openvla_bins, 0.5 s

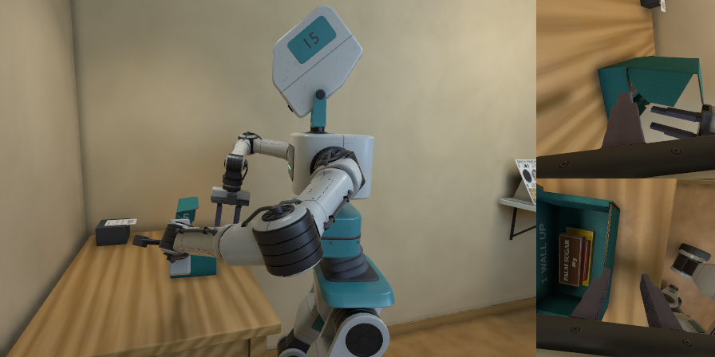R -152 201 1110, -15 98 13, 96 12 25, 48. L -243 213 892, -21 33 92, -9 -95 31, 0. Base. Camera 468, 2 -99 -16

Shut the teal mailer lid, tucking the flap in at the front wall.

111 43 111 131 130 116 95 128 128 128 128 128 128 0 128 128 128
